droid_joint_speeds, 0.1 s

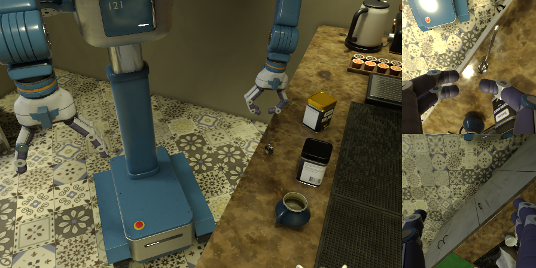R joints 133 0 64 0 -68 -90, 660 -225 1114, 0 0 -100, 0 100 0, 126, tips 0 -75 146, 12 74 147, -12 74 147. L joints 144 47 118 -59 -31 -80, 447 334 933, 5 -16 -99, 25 96 -14, 26, tips 0 22 129, 12 -21 131, -12 -21 131. Torso joints 790. Camera 1187 -137 1547, -73 26 -63, 34 94 0

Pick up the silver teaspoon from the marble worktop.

[0.00, 0.00, 0.00, 0.00, 0.00, 0.00, 0.00, 0.000, 0.000, 0.000, 0.000, 0.000, 0.000, 0.000, 0.000, 0.000, -0.04, -0.02, -0.02, -0.35, -0.24, -0.08, 0.79, 0.000, 0.000, 0.000, 0.000, 0.000, 0.000, 0.000, 0.000, 0.000, 0.000]
